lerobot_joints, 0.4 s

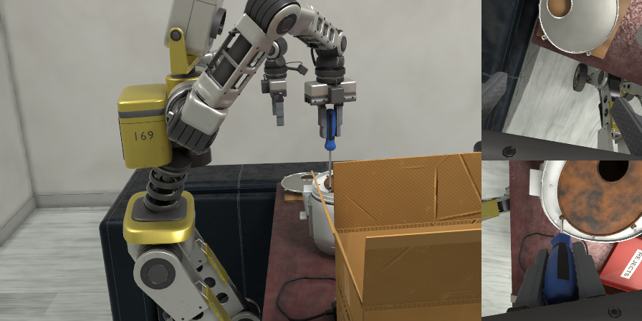R joints 146 15 -131 107 -38 66 137, 365 -67 324, -3 -2 -100, 98 21 -3, 24. L joints 132 98 -120 128 93 -103 31, 287 391 240, 0 0 -100, 0 -100 0, 110. Torso joints 396. Base. Camera 97 -1621 817, 3 94 -33, 100 -6 -7
{"right_j1.pos": 146.0, "right_j2.pos": 15.0, "right_j3.pos": -131.0, "right_j4.pos": 107.5, "right_j5.pos": -37.8, "right_j6.pos": 66.1, "right_j7.pos": 136.9, "right_grip.pos": 22, "left_j1.pos": 132.3, "left_j2.pos": 98.4, "left_j3.pos": -120.2, "left_j4.pos": 127.8, "left_j5.pos": 92.8, "left_j6.pos": -102.8, "left_j7.pos": 31.3, "left_grip.pos": 100, "t1.pos": 396.2, "forward.pos": 0.0, "left.pos": 0.0, "turn_left.pos": 0.0}

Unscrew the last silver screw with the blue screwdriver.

{"right_j1.pos": 145.3, "right_j2.pos": 14.8, "right_j3.pos": -131.4, "right_j4.pos": 107.8, "right_j5.pos": -38.4, "right_j6.pos": 65.1, "right_j7.pos": 137.0, "right_grip.pos": 0, "left_j1.pos": 132.3, "left_j2.pos": 98.3, "left_j3.pos": -120.3, "left_j4.pos": 127.7, "left_j5.pos": 92.8, "left_j6.pos": -102.7, "left_j7.pos": 31.3, "left_grip.pos": 100, "t1.pos": 396.3, "forward.pos": 0.0, "left.pos": 0.0, "turn_left.pos": 0.0}
